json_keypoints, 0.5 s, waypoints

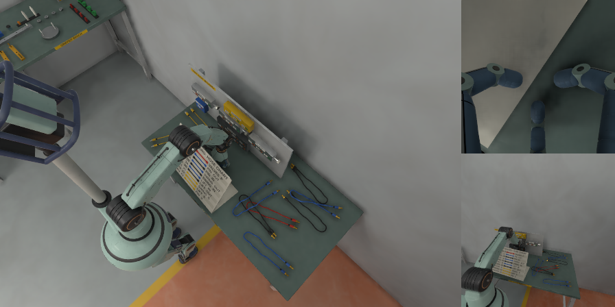R 483 30 772, -30 2 -95, 95 -8 -30, 40, tips 0 -28 132, 25 14 132, -25 14 132. Base. Camera 117 -507 2278, 28 32 -90, 71 -70 -2
{"arm": {"points": [518.7, 27.4, 886.2, 454.5, 32.2, 780.6, 511.7, 27.6, 762.7], "thumb": [0.0, -27.8, 132.2], "index": [24.5, 13.9, 132.4], "middle": [-24.5, 13.9, 132.4]}, "base": [0.0, 0.0, 0.000]}

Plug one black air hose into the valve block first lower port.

{"arm": {"points": [514.9, 28.7, 879.8, 450.7, 32.9, 774.2, 508.0, 28.9, 756.3], "index": [24.7, 13.9, 132.3], "middle": [-24.7, 13.9, 132.3]}, "base": [0.0, 0.2, 0.000]}
